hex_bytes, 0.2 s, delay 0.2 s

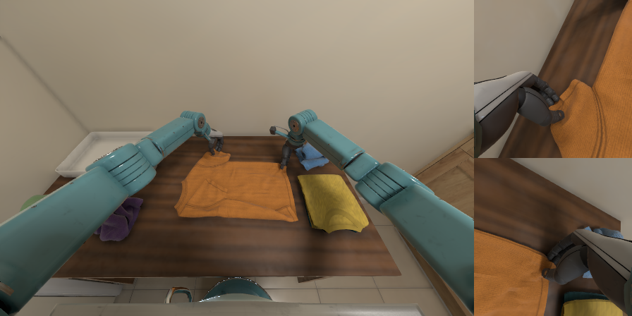R 197 530 427, -21 87 -45, 37 50 78, 21, tips 15 29 124, 21 65 126, 4 65 125. L -100 535 516, -7 99 -12, -52 -14 -84, 21, tips 15 -29 124, 21 -65 125, 4 -65 125. Base. Head 0 49. Camera 1353, 0 75 66, 100 0 0

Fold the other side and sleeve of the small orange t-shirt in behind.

8037FB7FD7F7800800C848008008008008008008008008007FB80B805800800800C91800800800800800800800800800800800800800800
